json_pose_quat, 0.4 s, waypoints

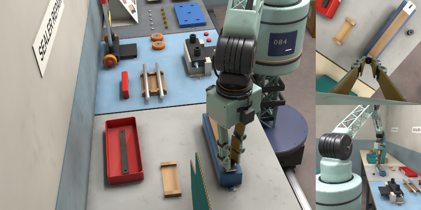R 867 -420 895, -1 0 -100, -48 88 0, 25. Camera 1639 -638 1684, -80 3 -59, 9 99 -8
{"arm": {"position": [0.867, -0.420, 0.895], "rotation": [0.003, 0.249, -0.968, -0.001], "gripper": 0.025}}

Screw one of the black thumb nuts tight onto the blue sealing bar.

{"arm": {"position": [0.868, -0.421, 0.895], "rotation": [0.000, -0.087, -0.996, 0.000], "gripper": 0.014}}
